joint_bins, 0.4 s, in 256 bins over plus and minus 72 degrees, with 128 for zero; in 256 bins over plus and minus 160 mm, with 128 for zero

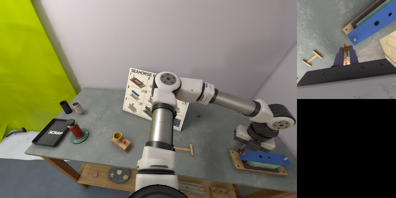R joints -10 103 95 109 79 82 -79, 576 -330 109, 0 1 -100, -33 -94 -1, 17. Torso joints 602. Base. Camera 253 17 622, 74 15 -66, 20 -98 0

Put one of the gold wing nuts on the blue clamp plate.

136 127 129 120 128 129 128 0 128 128 128 128
